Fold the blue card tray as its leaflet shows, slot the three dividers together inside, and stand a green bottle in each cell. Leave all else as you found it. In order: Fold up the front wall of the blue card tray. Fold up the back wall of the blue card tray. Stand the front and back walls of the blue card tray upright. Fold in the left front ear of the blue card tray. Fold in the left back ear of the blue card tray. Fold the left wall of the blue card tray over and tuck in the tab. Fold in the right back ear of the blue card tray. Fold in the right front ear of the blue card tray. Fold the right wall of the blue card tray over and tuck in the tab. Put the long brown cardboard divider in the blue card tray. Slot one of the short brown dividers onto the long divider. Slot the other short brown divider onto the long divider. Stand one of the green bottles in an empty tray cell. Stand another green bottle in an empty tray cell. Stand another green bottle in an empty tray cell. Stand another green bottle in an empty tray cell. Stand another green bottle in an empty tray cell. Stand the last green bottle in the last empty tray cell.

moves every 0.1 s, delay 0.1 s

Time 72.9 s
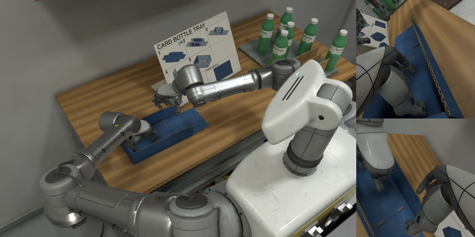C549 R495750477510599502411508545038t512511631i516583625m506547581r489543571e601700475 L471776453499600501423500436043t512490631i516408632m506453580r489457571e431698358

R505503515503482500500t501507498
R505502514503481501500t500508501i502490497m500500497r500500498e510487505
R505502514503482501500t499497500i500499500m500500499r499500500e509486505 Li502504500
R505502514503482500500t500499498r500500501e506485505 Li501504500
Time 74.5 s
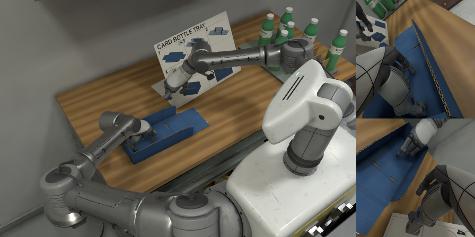C549 R502754501494597525415508447024t515522622i517579624m507547580r489543571e607683480 L471775453499600501423500436043t512490631i516408633m506453580r489457571e431698358

Lt500501500
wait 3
R499500499
Li502503500
hold
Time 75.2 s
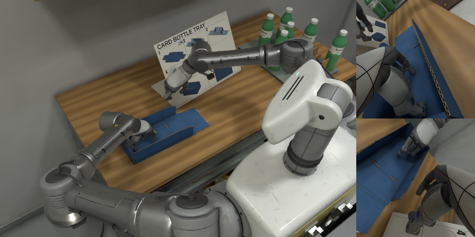C549 R502754501494597525416508447024t515522622i517579624m507547580r489543571e606683480 L471776453499600501423500436043t512490631i516408633m506453580r489457571e431698358

hold
R500507503500506500500 Li502504501
R501516506500511500500e498505499
R504526503500510500500
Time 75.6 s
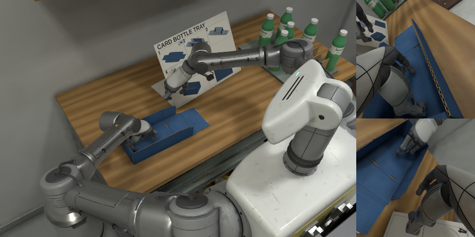C549 R502756502495597525413508452024t515522622i517579624m507547580r489543571e607684480 L471776453499600501423500436043t512490631i516408632m506453580r489457571e431698358

R506528497501505500500
R510521485501500500500 Lt500500501
R511508476500495500500
R506501469500492500500
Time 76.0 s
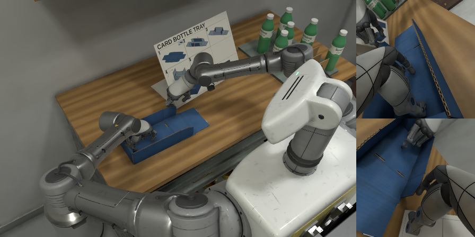C549 R505765499497597526410508456024t515522622i517579624m507547580r489543571e609688479 L471776453499600501423500436043t512490631i516408632m506453580r489457571e431698358

R496500467500492500500
R485499470500494499500
R477498474i500501500 Lt500501500
R470498482 Li501504501
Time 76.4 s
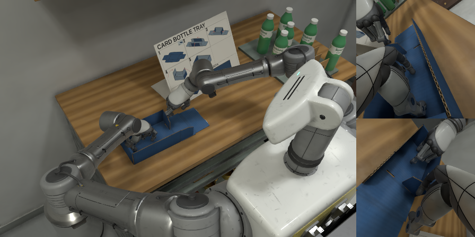C549 R503765487495597525415509448024t515522622i517578624m507547580r489543571e610689479 L471775453499600501423500436043t512490632i516408632m506453580r489457571e431698358

R468499490i500502500
R471499499
R477499505
R485497506 Lt500501500
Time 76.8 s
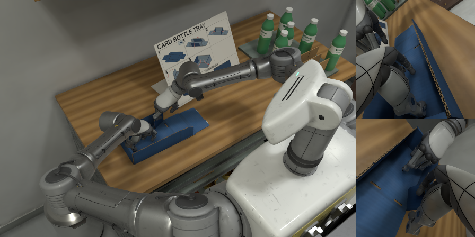C549 R491764483495597525415509448024t515522622i517579623m507547580r489543571e599691477 L471775453499600501423500436043t512490631i516408633m506453580r489457571e431698358

R493492503i499501500
R499484500
R504478498e505485505
R515481493
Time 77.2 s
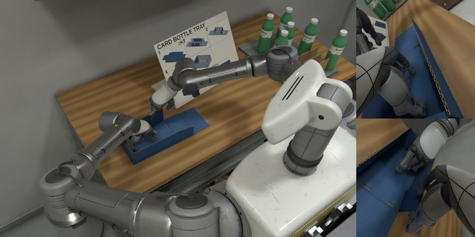C549 R488760484495597525415509448024t515522622i517580623m507547580r489543571e595689477 L471776453499600502423501436043t512490631i516408633m506453580r489457571e431698358

R526487487
R538495481i500499500
R547500477
R551503474
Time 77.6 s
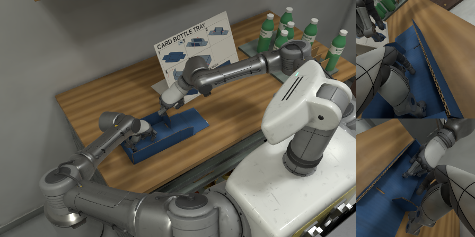C549 R498755480494596526415509448025t515522622i517580623m507547580r489543571e606685480 L471776453500600502423501436043t512490631i516408633m506453580r489457571e431698358

R551504474
R548505476 Li502504500
R542508480
R528518487 Lt500500501
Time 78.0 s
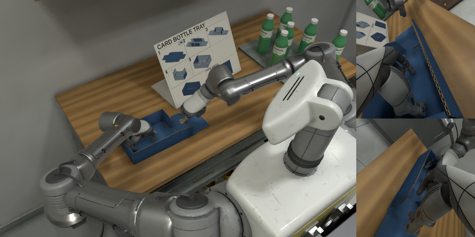C549 R521756468494596526415509448024t515522622i517579623m507547580r489543571e627686478 L471776453499600502423500436043t512490631i516408632m506453580r489457571e431698358

R512527497
R497523510
R486512519
R477503519 Li501505501
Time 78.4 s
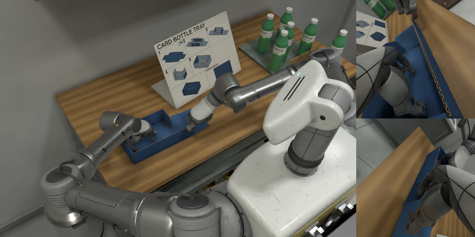C549 R525765469495597525415509448024t515522622i517579623m507547580r489543571e632690476 L471776453499600501423500436043t512490631i516408632m506453580r489457571e431698358

R471499515
R468498506i500501500
R467497497 Lt500500499
R469498486e471506501
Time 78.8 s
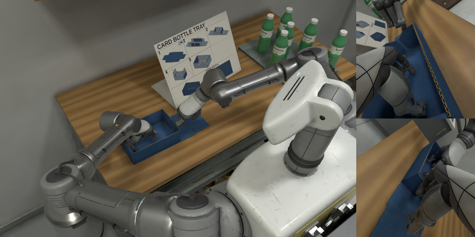C549 R514765474495597525415509448024t515522622i517578623m507547580r489543571e622690477 L471775453499600501423500436043t512490632i516409632m506453580r489457571e431698358

R473499479
R482499476i499503501
R490499475
R496498480
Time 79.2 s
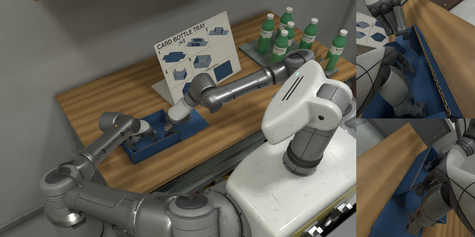C549 R504764466495597525415509448024t515522622i517579624m507547580r489543571e612693477 L471776453500600502423501436043t512490630i516408632m506453580r489457571e431698358

R499496486i500501500 Lt500499501
R500491494
R500485500i500500499
R501480509498501500500i500499499 Li502505500
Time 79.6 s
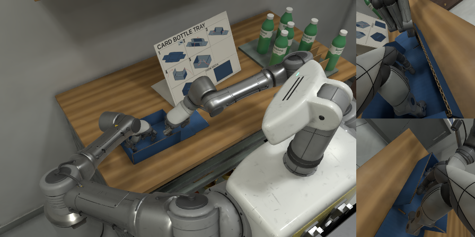C549 R503761461495597525415509448025t515522622i516581624m507547580r489543571e611695477 L471776453499600501423500436043t512490631i516408633m506453580r489457571e431698358

R504480517495503500500
R511489528490504500500i500499500
R516499536486506500500
R519505540484507501500
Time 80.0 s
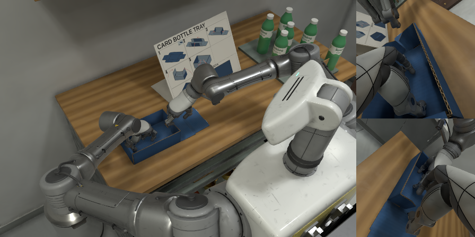C549 R507756469496599516413504451024t515522622i517580623m507547580r489543571e614688479 L471776453499600501423500436043t512489631i516408632m506453580r489457571e431698358

R521508539484507501500
R526515536489508502500
R530521534495509503500 Li501506501
R533526531498510503500
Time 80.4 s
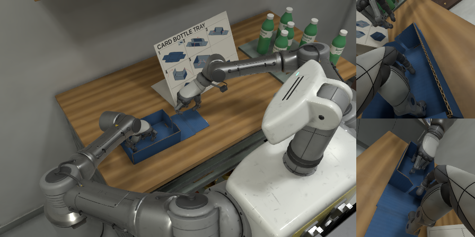C549 R516761484494600498408493461024t515522622i517579623m507547580r489543571e622686478 L471776453499600501423500436043t512489631i516408632m506453580r489457571e431698358

R532528526499509502500e521511493 Lt500501500
R521529517499506501500e510511494
R509526507
R502516501500501500500
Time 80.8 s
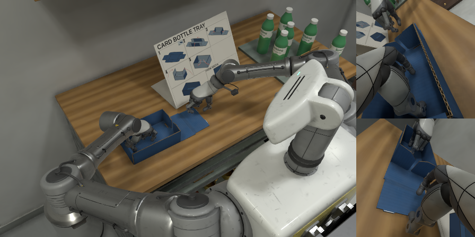C549 R527770494490599497405490471024t515522622i517579623m507547580r489543571e630691476 L471776453499600501423500436043t512490631i516409632m506453580r489457571e431698358

R500506500
Lt500499500i502505501
hold
R499501499
R497507498
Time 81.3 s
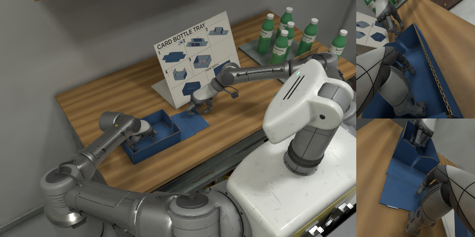C549 R527775494490599497405489472024t515522622i517579623m507547580r489543571e630694475 L471776453499600501423500436043t512490631i516409633m506453580r489457571e431698358

R495513497501500500500
R494511496
R493505496
R492502495
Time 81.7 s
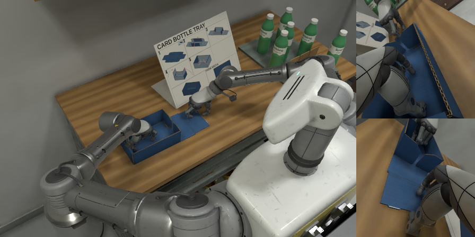C549 R526778493490599498405490472025t515522622i517579623m507547580r489543571e629696474 L471776453499600502423501436043t512490631i516408633m506453580r489457571e431698358

R492502495
R493502495
R494501495
R495499496t501505501
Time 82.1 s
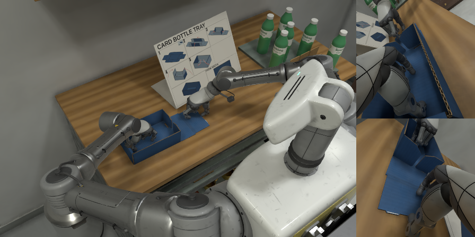C549 R524778492490600498405490472029t514518622i517579623m507547580r489543571e627696475 L471776453499600502423501436043t512490631i516409633m506453580r489457571e431698358

R496496497t501507500 Lt500499500
R497492497498500503500t501509500 Lt500498500i501505500
R497488497498500506500t502510499
R497484496497500510500t502512498
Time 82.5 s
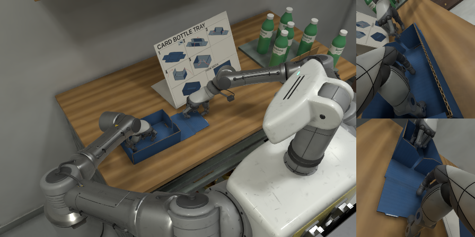C549 R523776492488599497405488472031t514516624i517579623m507547580r489543571e627696475 L471776453499600501423500436043t512490631i516409632m506453580r489457571e431698358

R495480495496500513500t502513498 Li501505500
R491477492495500515500t503514497
R487478490495500516500t503516497e509514493
R481488487495500515500t503518497e501519492
